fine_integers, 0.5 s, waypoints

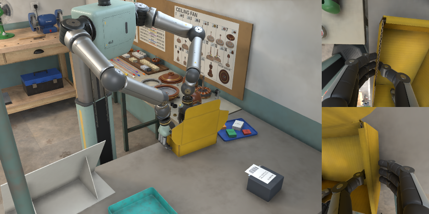R 482 -5 830, 9 20 -98, -36 -91 -22, 21, tips 0 -24 142, 23 15 144, 0 15 144, -23 15 144. L 469 162 856, 0 -2 -100, 93 -37 1, 0, tips 0 11 144, 23 -4 146, 0 -4 146, -23 -4 145. Base. Camera 1297 -1147 1834, -53 69 -48, 79 61 0
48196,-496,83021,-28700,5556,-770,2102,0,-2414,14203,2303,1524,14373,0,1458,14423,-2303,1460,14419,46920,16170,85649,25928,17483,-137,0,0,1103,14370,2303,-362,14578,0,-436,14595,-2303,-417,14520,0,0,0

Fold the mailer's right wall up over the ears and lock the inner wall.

48120,-847,83014,-28700,5559,-727,425,0,-757,13812,2303,429,14273,0,-29,14111,-2303,162,14206,46938,16165,85668,25927,17484,-141,0,0,-658,13511,2303,981,13907,0,218,14317,-2303,644,13991,3,3,-4
